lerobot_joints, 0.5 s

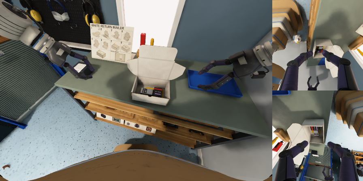R joints 104 67 -64 127 -84 22 -3, 361 -273 268, 31 44 -84, -93 34 -16, 55, tips 0 -36 146, 0 36 146. L joints 105 51 -76 105 -79 24 -29, 412 202 261, 14 -51 -85, 99 1 16, 25, tips 0 21 146, 0 -20 146. Torso joints 519. Base. Head 0 52. Camera 94 -7 532, 62 0 -79, 0 -100 -1
{"right_j1.pos": 103.6, "right_j2.pos": 67.3, "right_j3.pos": -64.3, "right_j4.pos": 127.1, "right_j5.pos": -83.6, "right_j6.pos": 21.8, "right_j7.pos": -3.4, "right_grip.pos": 44, "right_thumb_x.pos": 0.0, "right_thumb_y.pos": -35.6, "right_thumb_z.pos": 145.8, "right_index_x.pos": 0.0, "right_index_y.pos": 35.9, "right_index_z.pos": 146.1, "left_j1.pos": 105.3, "left_j2.pos": 50.8, "left_j3.pos": -76.4, "left_j4.pos": 104.6, "left_j5.pos": -79.1, "left_j6.pos": 24.3, "left_j7.pos": -28.5, "left_grip.pos": 20, "left_thumb_x.pos": 0.0, "left_thumb_y.pos": 21.0, "left_thumb_z.pos": 145.8, "left_index_x.pos": 0.0, "left_index_y.pos": -20.4, "left_index_z.pos": 146.5, "t1.pos": 518.8, "forward.pos": 0.0, "left.pos": 0.0, "turn_left.pos": 0.0, "pan.pos": 0.0, "tilt.pos": 51.6}

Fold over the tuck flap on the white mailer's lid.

{"right_j1.pos": 103.6, "right_j2.pos": 67.7, "right_j3.pos": -64.2, "right_j4.pos": 127.1, "right_j5.pos": -83.5, "right_j6.pos": 21.9, "right_j7.pos": -3.9, "right_grip.pos": 44, "right_thumb_x.pos": 0.0, "right_thumb_y.pos": -35.3, "right_thumb_z.pos": 145.9, "right_index_x.pos": 0.0, "right_index_y.pos": 35.7, "right_index_z.pos": 146.2, "left_j1.pos": 105.4, "left_j2.pos": 50.5, "left_j3.pos": -76.4, "left_j4.pos": 104.6, "left_j5.pos": -79.2, "left_j6.pos": 24.3, "left_j7.pos": -28.2, "left_grip.pos": 20, "left_thumb_x.pos": 0.0, "left_thumb_y.pos": 20.7, "left_thumb_z.pos": 145.5, "left_index_x.pos": 0.0, "left_index_y.pos": -20.7, "left_index_z.pos": 146.6, "t1.pos": 518.8, "forward.pos": 32.0, "left.pos": 101.5, "turn_left.pos": -10.2, "pan.pos": 0.0, "tilt.pos": 51.6}
